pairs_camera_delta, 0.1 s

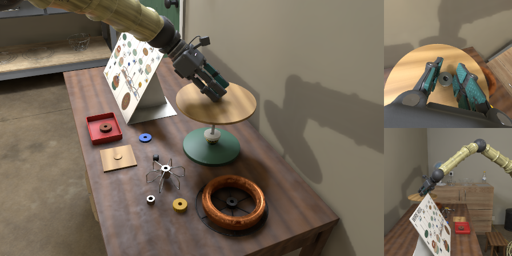R 75 -113 948, 72 65 26, -24 58 -78, 33. Camera 697, 4 -80 -60

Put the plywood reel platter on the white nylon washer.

position x=-1 y=+6 z=+4 grip=-14
